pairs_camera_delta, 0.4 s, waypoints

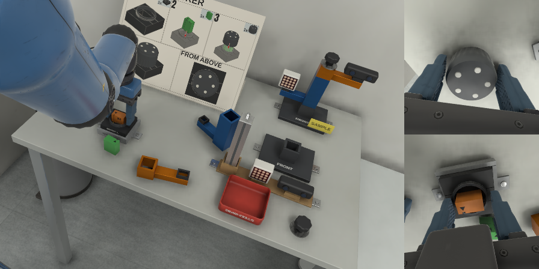R -218 -52 945, -17 69 71, 93 35 -12, 52. L -357 -89 1001, -15 67 73, 55 67 -50, 68. Base. Camera 1529, 17 -68 -71

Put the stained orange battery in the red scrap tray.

R: position x=+0 y=+0 z=+0 rotation rx=+0.2 ry=+0.0 rz=+0.0 | L: position x=+0 y=+0 z=-1 rotation rx=-1.0 ry=-1.0 rz=+0.8 | base forward=+0 left=+0 turn_left=+0.0
